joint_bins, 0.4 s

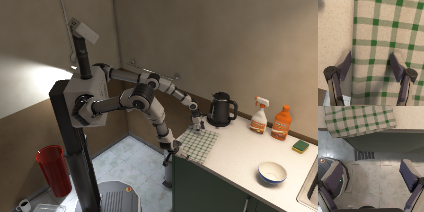R joints 124 24 110 94 -20 -162, 569 -276 126, 38 44 -81, 75 -66 -1, 96. L joints 87 -12 33 8 -35 -22, 766 70 15, 30 -16 -94, -47 -88 0, 70. Torso joints 832. Camera 414 -1327 1128, 3 85 -53, 100 -6 -3

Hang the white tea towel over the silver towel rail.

128 129 128 127 128 128 255 128 127 129 127 128 129 186 128
